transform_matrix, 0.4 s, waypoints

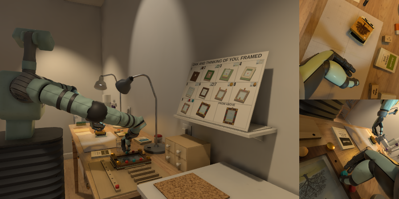R 512 -140 49, 0 0 -100, -33 94 0, 18, tips 12 21 105, 17 52 106, 3 51 105. L 447 241 112, 90 -15 -42, 33 -41 85, 13, tips 10 -16 105, 17 -43 105, 3 -42 105. Base. Camera 198 -1168 445, 41 91 -9, 91 -41 -1
right matrix: -0.943 -0.333 0.004 0.512 -0.333 0.943 0.001 -0.140 -0.004 0.000 -1.000 0.049; gripper: 0.018; thumb: 0.012 0.021 0.105; index: 0.017 0.052 0.106; middle: 0.003 0.051 0.105
left matrix: 0.299 0.328 0.896 0.447 0.900 -0.409 -0.151 0.241 0.317 0.852 -0.417 0.112; gripper: 0.013; thumb: 0.010 -0.016 0.105; index: 0.017 -0.043 0.105; middle: 0.003 -0.042 0.105
base: 0.000 0.000 0.000

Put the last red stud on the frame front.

right matrix: -0.943 -0.334 0.004 0.506 -0.334 0.943 0.001 -0.151 -0.004 0.000 -1.000 0.067; gripper: 0.043; thumb: 0.013 0.010 0.104; index: 0.017 0.067 0.106; middle: 0.003 0.067 0.105
left matrix: 0.299 0.326 0.897 0.447 0.899 -0.411 -0.150 0.241 0.319 0.852 -0.416 0.112; index: 0.017 -0.042 0.105; middle: 0.003 -0.041 0.105
